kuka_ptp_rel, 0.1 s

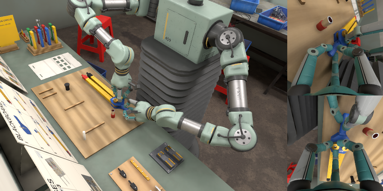R joints 98 19 -121 126 -122 74 -75, 351 -65 848, 0 0 -100, 95 -31 0, 14, tips 0 -14 146, 14 6 145, -13 9 145. L joints 43 46 -78 120 -115 32 -34, 363 3 830, 9 -86 -50, 4 -49 87, 15, tips 0 15 147, 14 -8 147, -13 -7 147. Torso joints 360. Base. Camera 855 556 1586, -54 -51 -67, -74 66 10

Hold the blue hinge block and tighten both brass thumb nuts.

R: GRIP(10.1)
L: GRIP(28.6)
